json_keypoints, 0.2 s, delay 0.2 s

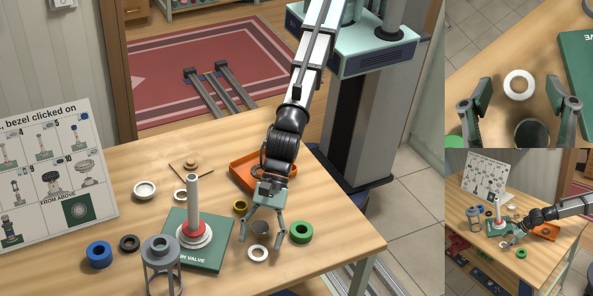R 621 629 34, 50 55 -67, 74 -67 0, 70. Camera 1029 1316 1021, -31 -68 -66, -91 41 1
{"arm": {"points": [560.9, 563.5, 114.7, 587.7, 659.6, 34.3, 654.1, 599.1, 34.3]}}

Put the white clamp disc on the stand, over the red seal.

{"arm": {"points": [565.2, 569.0, 101.2, 592.0, 665.1, 20.8, 658.3, 604.6, 20.7]}}
